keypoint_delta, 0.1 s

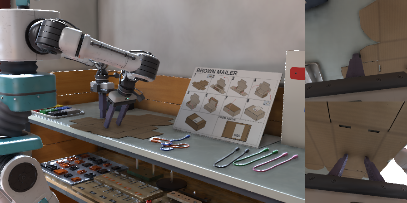R -175 374 1681, -35 88 33, -68 1 -73, 60. L -244 378 1884, 0 100 0, 73 0 -68, 0. Base. Camera 393, 0 16 99, 100 0 0

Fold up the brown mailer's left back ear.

R497516497504502500498500493 L508501494 B500500500
